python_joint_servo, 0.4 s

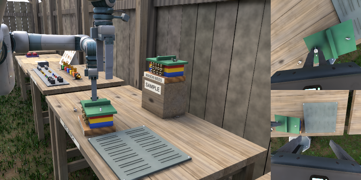R joints -20 133 26 116 127 -73 38, 481 -362 321, 0 0 -100, 0 -100 0, 128. L joints 88 13 -90 108 -92 90 -98, 502 -34 113, 0 0 -100, -22 -98 0, 17. Torso joints 702. Base. Camera 289 -1192 495, 34 90 -28, 94 -35 2
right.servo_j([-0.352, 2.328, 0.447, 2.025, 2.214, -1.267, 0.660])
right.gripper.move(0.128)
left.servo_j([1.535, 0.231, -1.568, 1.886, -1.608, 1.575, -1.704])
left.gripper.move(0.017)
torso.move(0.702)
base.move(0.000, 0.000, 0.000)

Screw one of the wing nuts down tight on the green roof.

left.servo_j([1.528, 0.232, -1.558, 1.886, -1.612, 1.585, -1.191])
left.gripper.move(0.054)
